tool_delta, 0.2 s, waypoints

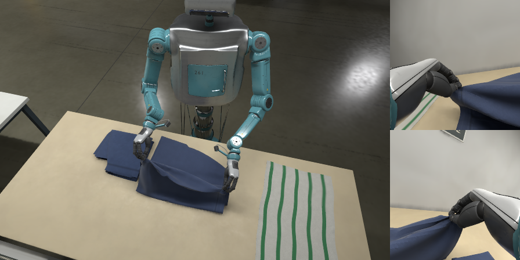R -234 903 522, 8 74 -67, -65 -47 -60, 0, tips 14 46 122, 22 55 125, 3 54 124. L 147 1001 413, -38 73 -57, -29 49 82, 0, tips 13 -53 119, 21 -48 123, 3 -58 126. Base. Camera 1951, 0 80 60, 100 -1 0

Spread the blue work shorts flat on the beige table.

R500499499500500500500t504523488i498480490m501491496 L500501499t505484491i499512494m501513493
